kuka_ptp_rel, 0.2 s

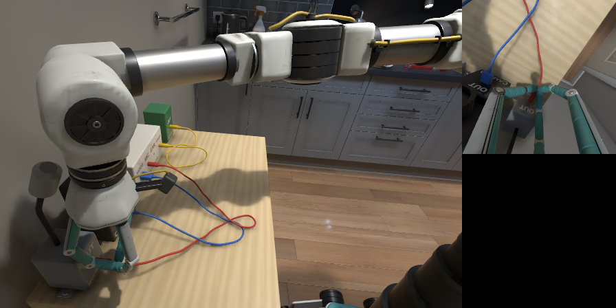R joints 84 -7 -82 36 -106 84 130, 681 145 52, 12 1 -99, -5 100 0, 0, tips 0 -10 199, 2 1 199, -3 3 196. Torso joints 364. Camera 481 338 445, 9 -81 -58, -99 -15 6

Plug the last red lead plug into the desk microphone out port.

PTP_REL {A1 0.04, A2 1.16, A3 -0.93, A4 3.53, A5 -1.49, A6 -1.44, A7 3.13}
GRIP(48.9)
